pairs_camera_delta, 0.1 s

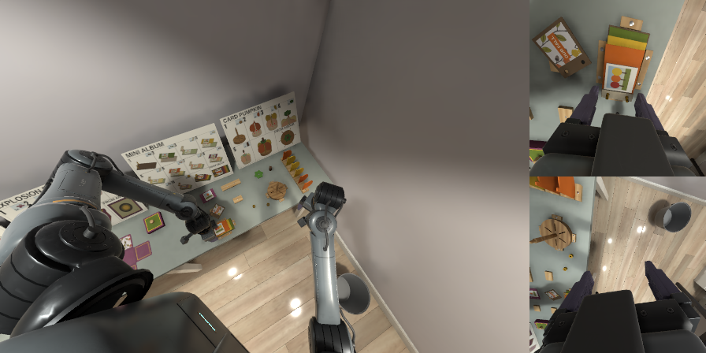R 183 148 705, 0 44 90, 79 55 -27, 94. L -252 265 865, 0 45 89, 46 80 -40, 66. Base. Camera 924, 0 -44 -90

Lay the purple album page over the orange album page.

R: position x=+0 y=+0 z=+0 | L: position x=-3 y=-18 z=-13 rotation rx=+0.0 ry=-0.1 rz=-0.2 | base forward=+0 left=+0 turn_left=+0.0
